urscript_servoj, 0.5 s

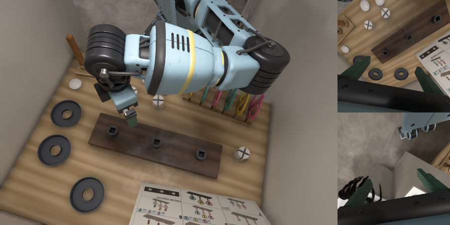R joints 47 115 21 135 -44 99 -131, 255 -338 399, 0 0 -100, 0 100 0, 110. L joints 17 102 28 112 108 -100 28, 386 457 319, 0 0 -100, 0 100 0, 110. Torso joints 395. Base. Camera 424 703 834, -24 -30 -92, -87 48 7
servoj([0.8255, 1.9992, 0.3665, 2.3482, -0.7616, 1.7363, -2.2852]) # right
rq_move(0) # right
servoj([0.2952, 1.7883, 0.4801, 1.9634, 1.8819, -1.7480, 0.4937]) # left
rq_move(0) # left
set_torso([0.395])
set_base([0.000, 0.000, 0.0000])

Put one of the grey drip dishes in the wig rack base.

servoj([0.8251, 1.9986, 0.3650, 2.3472, -0.7633, 1.7382, -2.2865]) # right
servoj([0.2958, 1.7882, 0.4808, 1.9654, 1.8819, -1.7466, 0.4956]) # left
set_base([0.000, 0.044, -0.2399])
